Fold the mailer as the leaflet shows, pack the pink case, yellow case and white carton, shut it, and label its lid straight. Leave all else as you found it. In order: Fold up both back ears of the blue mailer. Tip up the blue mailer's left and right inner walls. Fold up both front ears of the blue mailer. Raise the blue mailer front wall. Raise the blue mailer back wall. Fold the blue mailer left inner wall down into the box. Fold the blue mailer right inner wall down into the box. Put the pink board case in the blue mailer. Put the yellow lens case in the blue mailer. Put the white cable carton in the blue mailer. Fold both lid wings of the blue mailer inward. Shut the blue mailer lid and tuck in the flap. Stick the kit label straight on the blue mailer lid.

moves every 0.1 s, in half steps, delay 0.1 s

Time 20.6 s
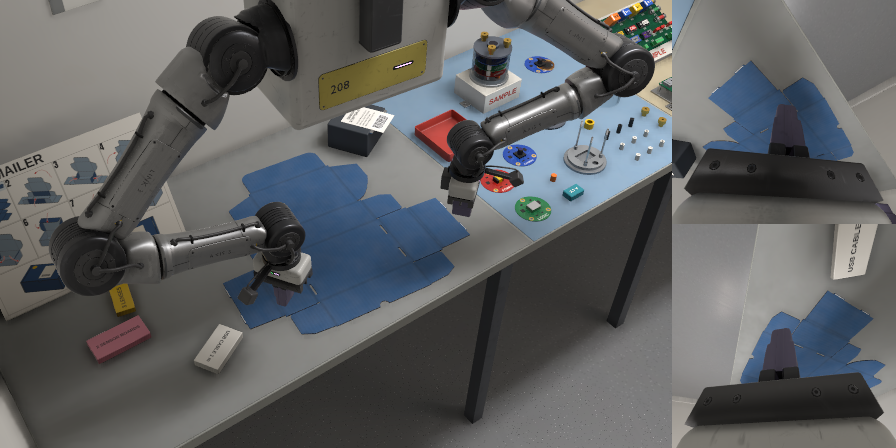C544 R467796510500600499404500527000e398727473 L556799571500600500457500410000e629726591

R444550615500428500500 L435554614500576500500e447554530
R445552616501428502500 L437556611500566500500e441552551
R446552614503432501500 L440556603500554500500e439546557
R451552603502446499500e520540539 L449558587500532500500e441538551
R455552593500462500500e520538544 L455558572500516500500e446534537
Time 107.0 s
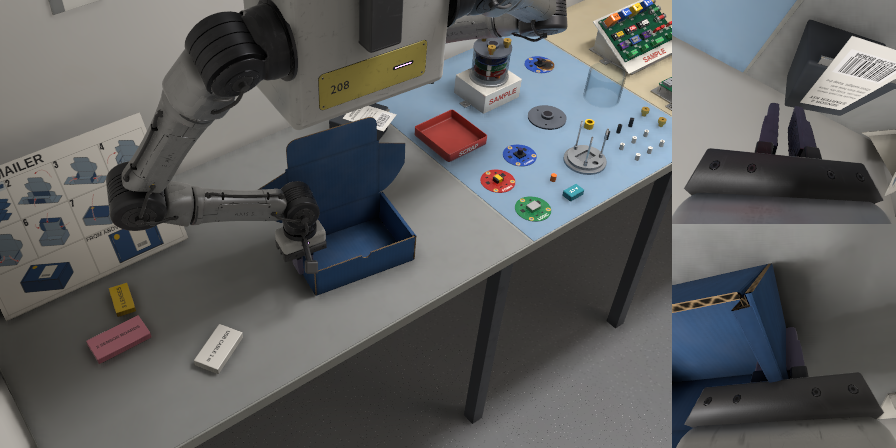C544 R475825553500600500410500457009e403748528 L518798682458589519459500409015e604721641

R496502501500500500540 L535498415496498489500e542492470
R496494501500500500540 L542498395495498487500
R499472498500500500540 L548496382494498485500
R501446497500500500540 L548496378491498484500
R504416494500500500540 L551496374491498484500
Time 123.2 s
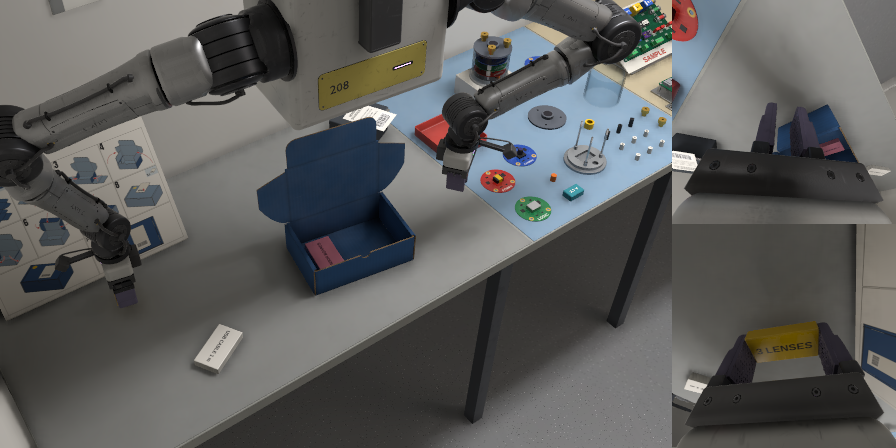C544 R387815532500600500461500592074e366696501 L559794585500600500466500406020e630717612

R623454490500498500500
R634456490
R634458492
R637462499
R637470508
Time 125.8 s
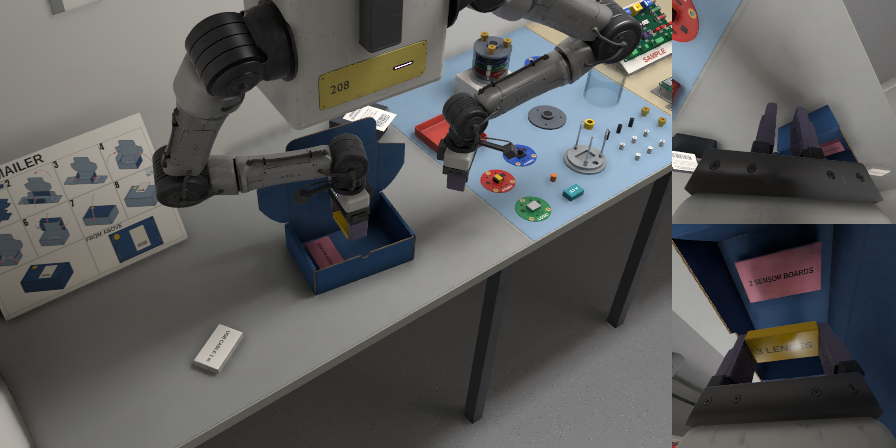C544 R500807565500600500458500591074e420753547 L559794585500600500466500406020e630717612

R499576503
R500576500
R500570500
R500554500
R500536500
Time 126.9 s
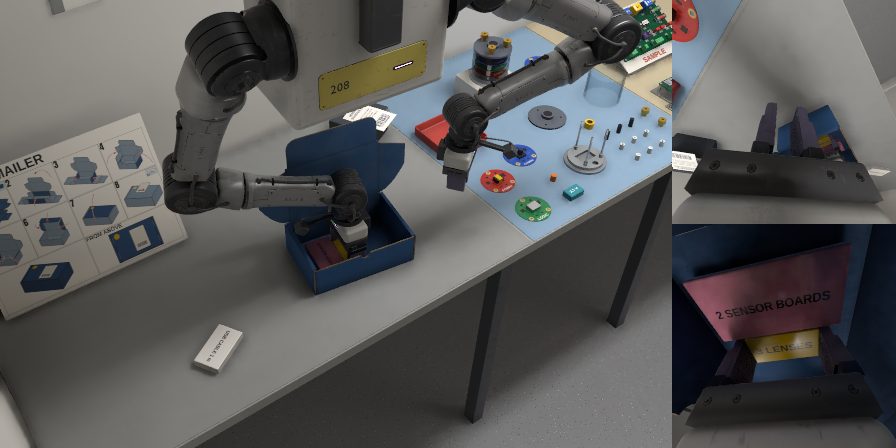C544 R499827565500600500458500591074e425755545 L559794585500600500466500406020e630717612

R500496500
R501472497
R501442497
R501414497e481492501
R500398494
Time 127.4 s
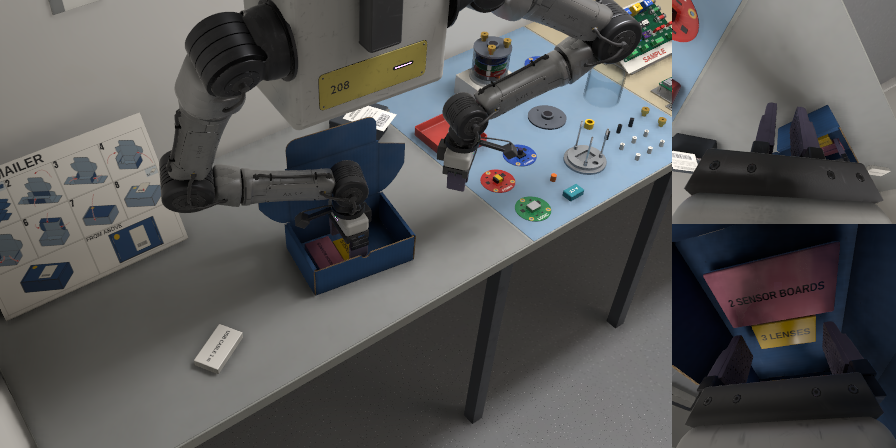C544 R500816565500600500458499591087e422754545 L559794585500600500466500406020e630717612

R491404482500496500500
R473422470500492500500
R444456445498488501500
R420484424498482501500
R403500407498478501500
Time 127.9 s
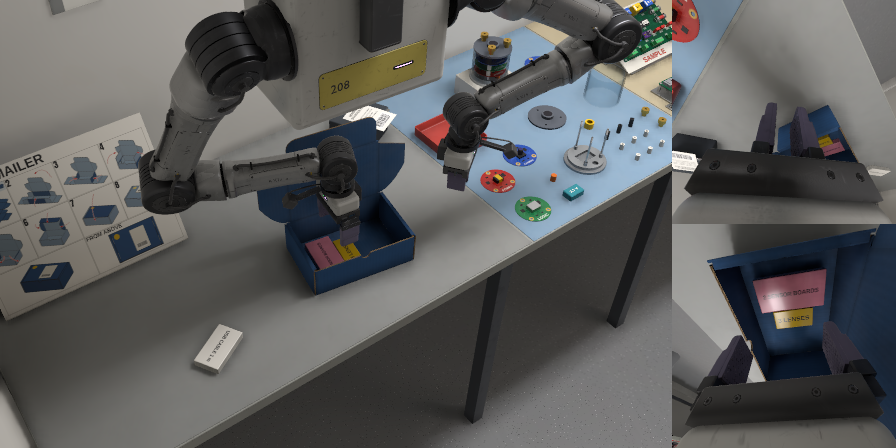C544 R490800554500600500451500587087e410750537 L559794585500600500466500406020e630717612

R399502402500476500500
R397502403500476500500
R400504404500476500500
R400514404500474500500
R402524405500470500500
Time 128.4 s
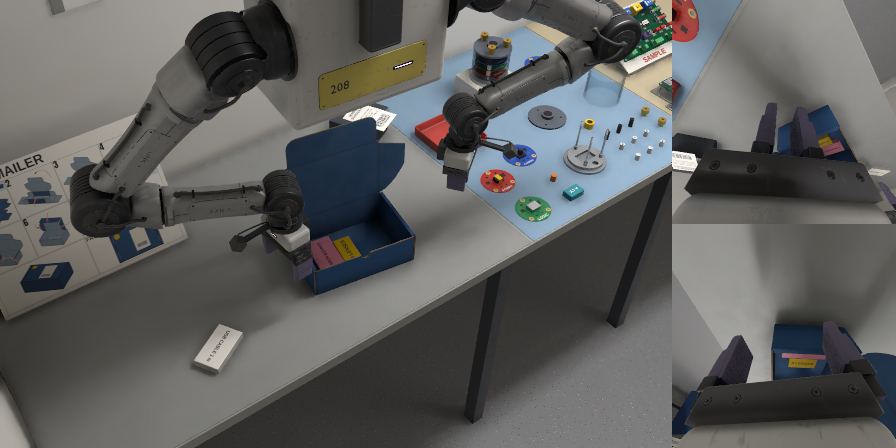C544 R464801529500600500433500574087e387734509 L559794585500600500466500406020e630717612

R405536407500466500500
R406546410500464500500
R412552414500464500500
R420550422500466500500
R437540439500472500500
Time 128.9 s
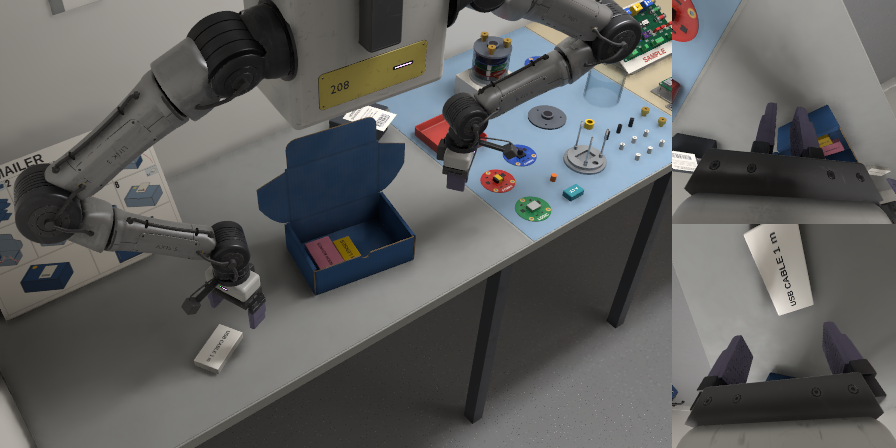C544 R441813506500600500413500550087e379716489 L559794585500600500466500406020e630717612

R457528457500480500500
R479516478
R491506493498496501500
hold
R501500502
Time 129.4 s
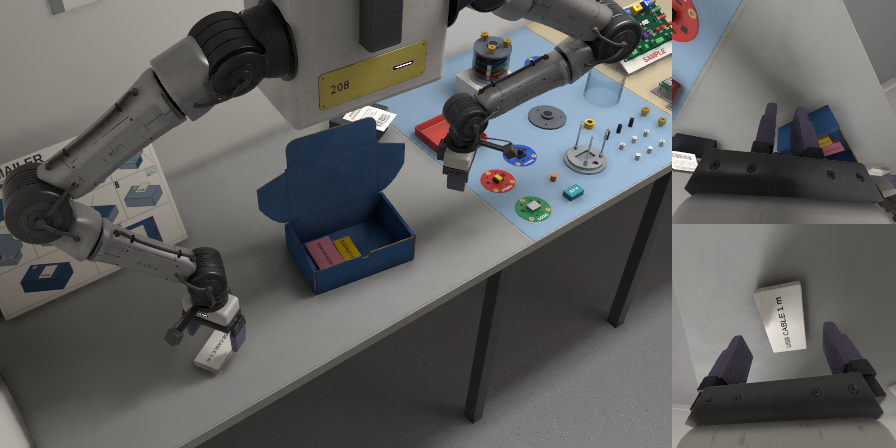C544 R435817501500600500409500541087e378713486 L559794585500600500466500406020e630717612

hold
hold
R500522500503500501483
R501544497
R502554499
R502546499500502500500
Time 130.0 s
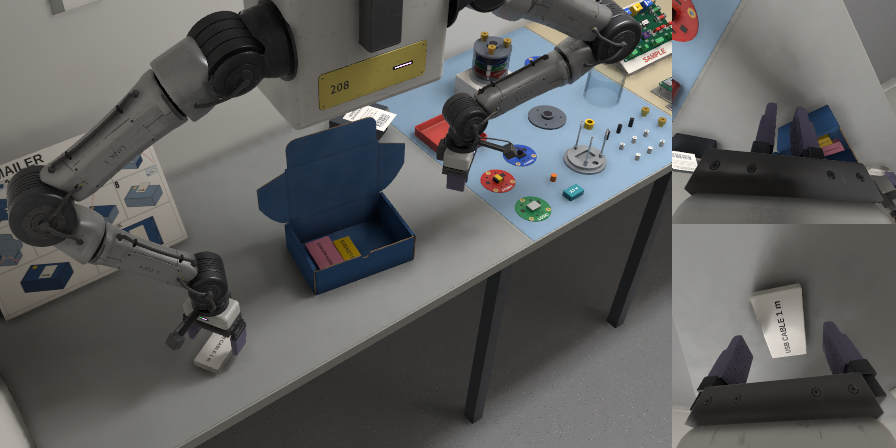C544 R435823500500600501409499541084e381718488 L559794585500600500466500406020e630717612

R500528500
hold
hold
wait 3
R500500500500500500497
hold
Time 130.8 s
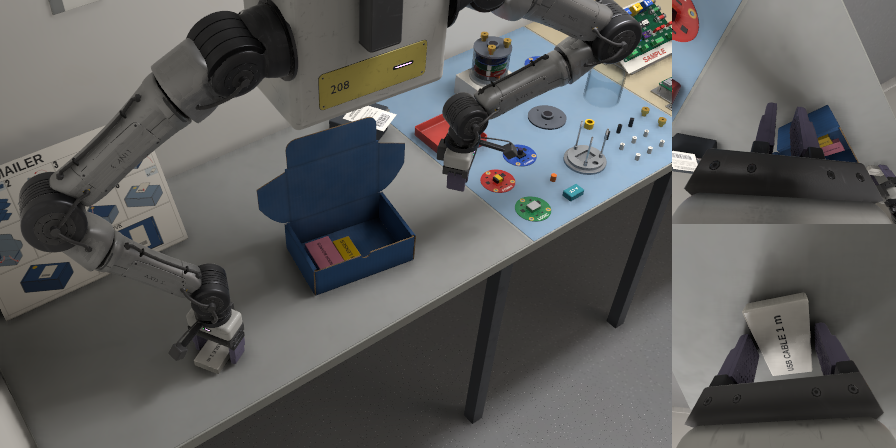C544 R435827500500600501409499542070e382720489 L559794585500600500466500406020e630717612

hold
hold
R500500500500500500497
hold
R500500500500500500497
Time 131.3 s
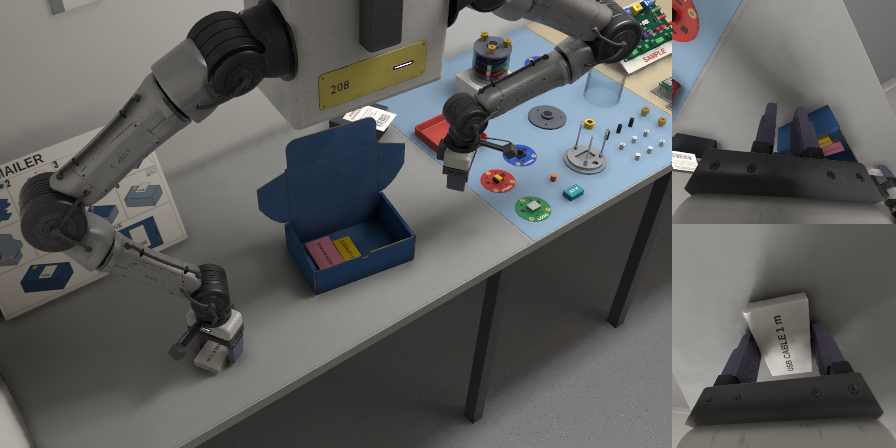C544 R435827500500600501409499542064e382720489 L559794585500600500466500406020e630717612

hold
R500500500500500500497
hold
R500500500500500500497
hold
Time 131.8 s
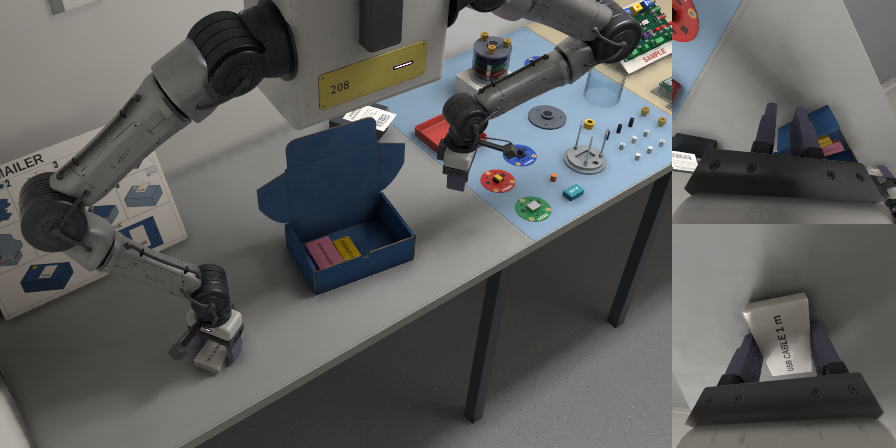C544 R435827500500600501409499542055e382720489 L559794585500600500466500406020e630717612

R500500500500500500497
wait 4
R500500500500500500497
hold
hold
R500474500
R503446503500498500500
R518430519500488500500
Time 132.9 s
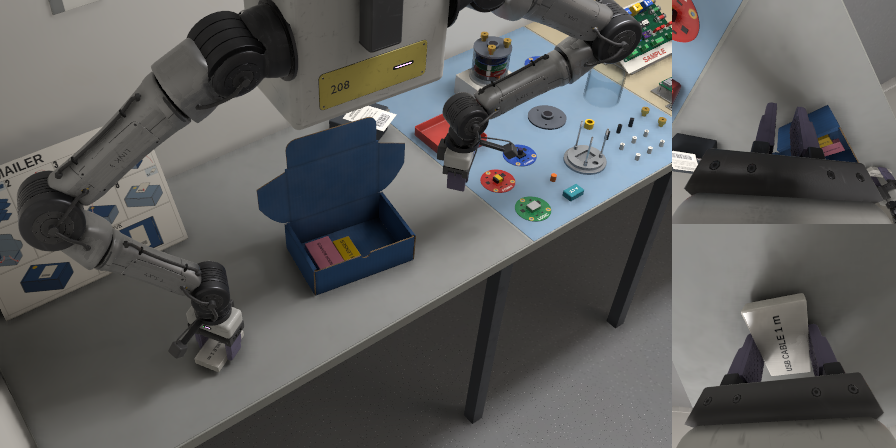C544 R435822501499600501409499542054e380717488 L559794585500600500466500406020e630717612

R540430540500478500500
R566436564500466500500
R583442579500458500500
R590448585499454498500
R593454588500456500500
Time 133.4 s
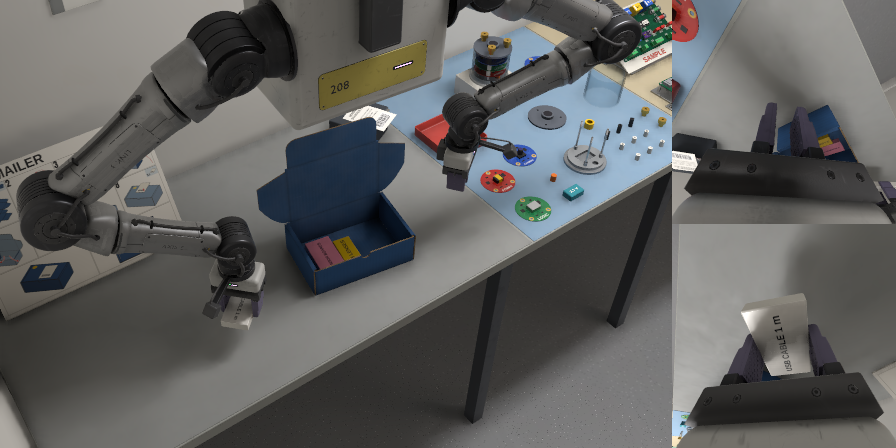C544 R452806517500600500401500512054e383723491 L559794585500600500466500406020e630717612

R595466587500462500500
R601478587502468499500
R602490589502472499500
R601496587500476500500
R603500586500478500500
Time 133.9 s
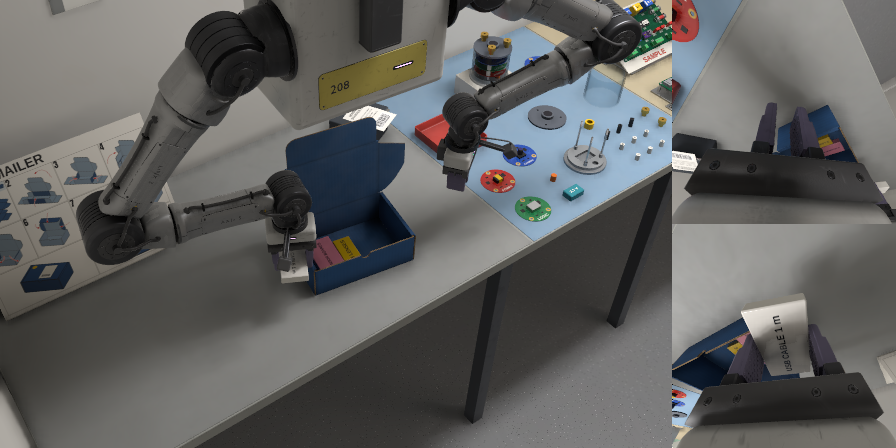C544 R477801539500600501401500484054e403746505 L559794585500600500466500406020e630717612

R605502585500478500500
R605504585500478500500
R603504586500480500500
R597502582502480499500
R590502574502482499500
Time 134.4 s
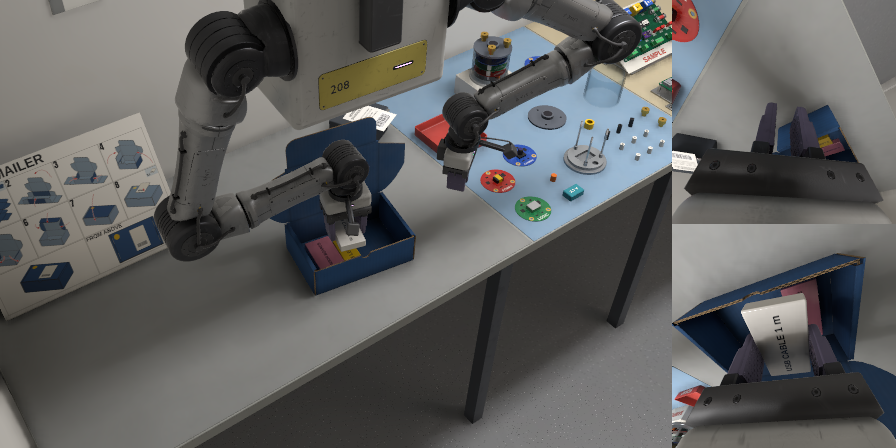C544 R503802562499600500406499465054e432760522 L559794585500600500466500406020e630717612

R570502558500486500500
R550500540500490500500
R525500520
R507500506
hold
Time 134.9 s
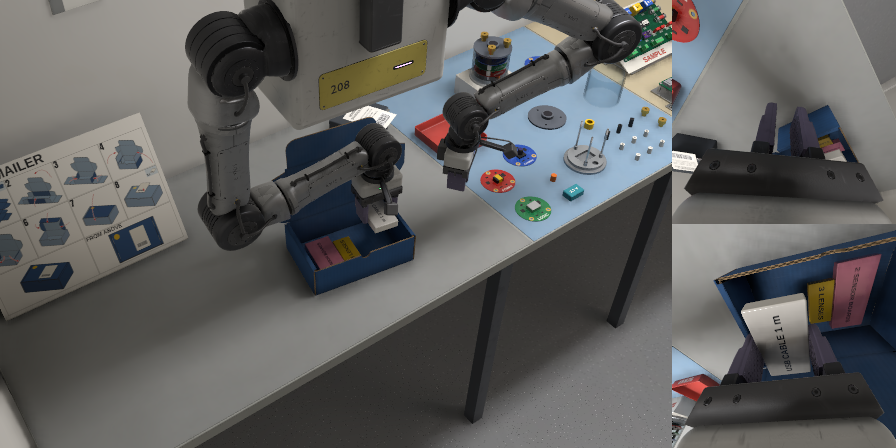C544 R515802571499600500409499458054e445762529 L559794585500600500466500406020e630717612

hold
hold
R498522505499498498500
R495548509
R495568509
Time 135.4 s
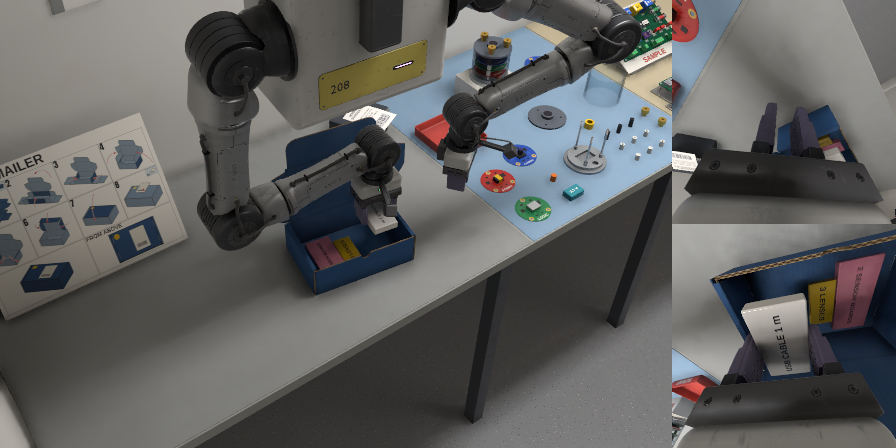C544 R514807572500600500410500457054e444762529 L559794585500600500466500406020e630717612

R499576503
R500576500
R500570500
R500554500
R502536499
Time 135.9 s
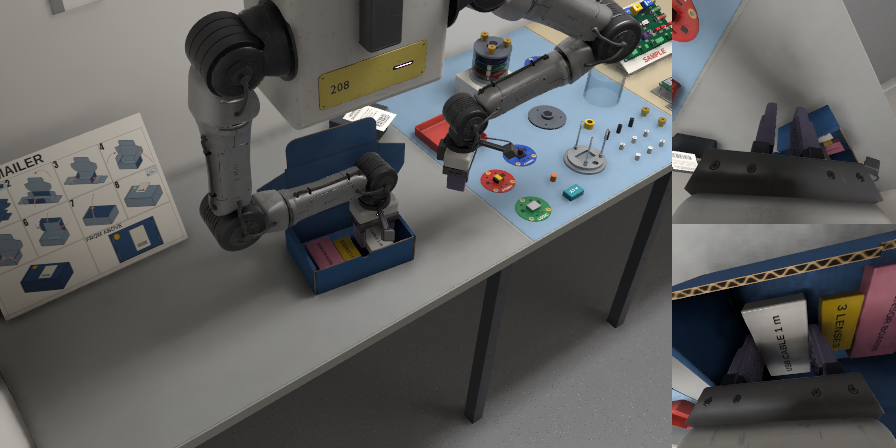C544 R514825572500600500410500457054e446762529 L559794585500600500466500406020e630717612

R501518497
hold
hold
R500502500500500500510
hold
hold
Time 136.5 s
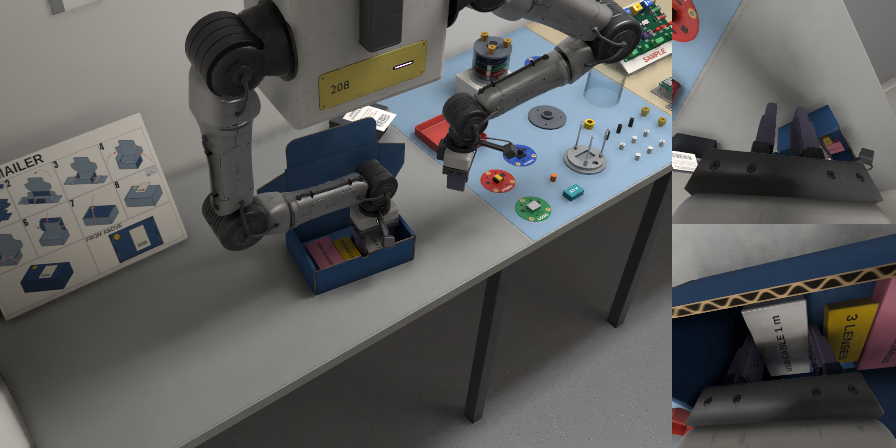C544 R514827572500600500410500457056e447762529 L559794585500600500466500406020e630717612

R500496500
R499468498
R501438497
R502408495
R502394495
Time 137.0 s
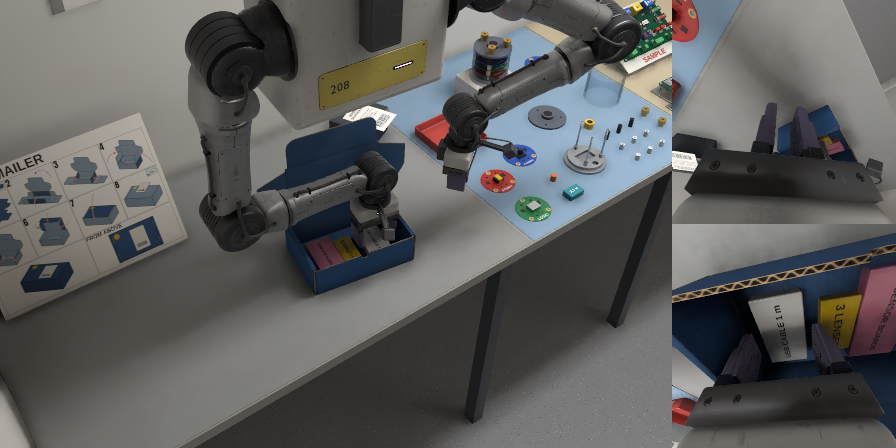C544 R514816571500600500410500457064e445762528 L559794585500600500466500406020e630717612

R502404495e492498507
R501428497
R500462500
R500486500
R500498500
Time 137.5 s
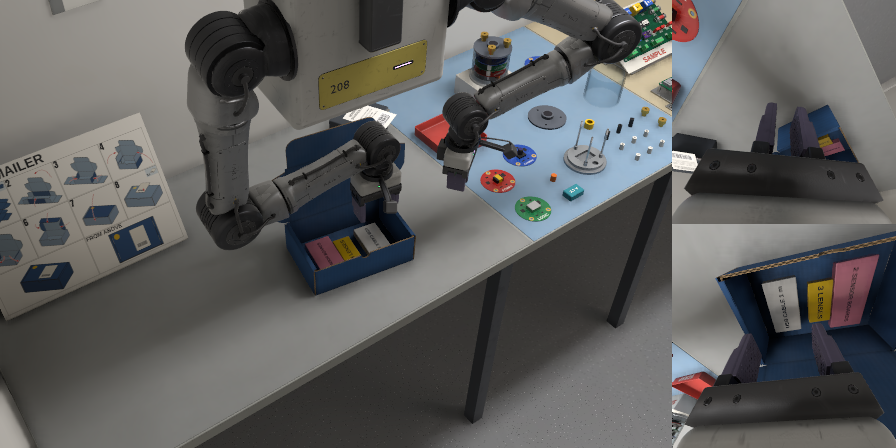C544 R514800571500600500410500457064e444762529 L559794585500600500466500406020e630717612

hold
R497500499500502500460 L499500503498500501480
R478498489500516500460 L493498514486494501500
R454496477500532500460 L487496527470488505500
R429496468500546500500 L477492539455482507500
R418494462500554500500 L475488546447480508500
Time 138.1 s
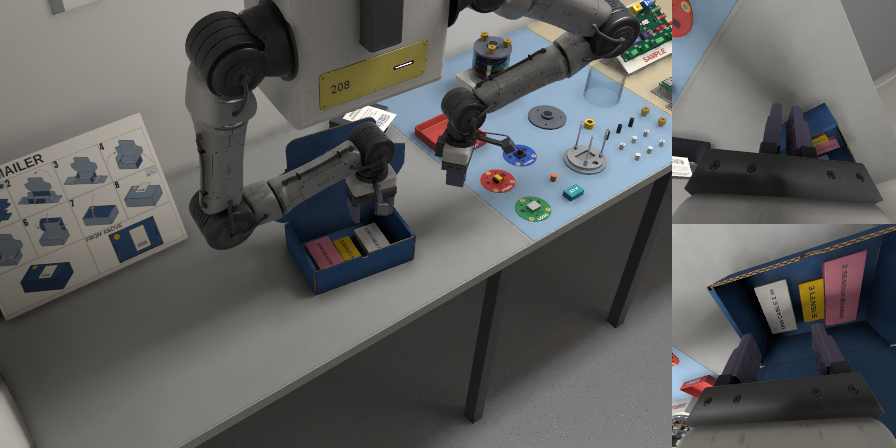C544 R508800568500600500404500471062e434760529 L557794588498599486472486405001e628713619

R411494456500560500460 L472486550444478510500
R409494454500562500460 L473484552442478510500
R406494453498564501461 L470482549439482514500
R398492450498568501500 L465478542434498518500e473516524
R393492448500574500500 L459476531435518521500
